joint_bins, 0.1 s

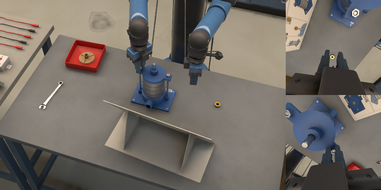R joints -20 15 86 0 -101 -35, 500 -64 186, 0 0 -100, 82 -57 0, 12. L joints -6 11 92 0 -103 -70, 500 168 192, 0 0 -100, -97 -24 0, 22. Torso joints 845. Base. Camera 1539 325 1426, -57 -21 -79, -32 95 -1

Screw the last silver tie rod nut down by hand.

128 128 128 128 128 169 0 128 128 128 128 128 128 60 128 128 128 128
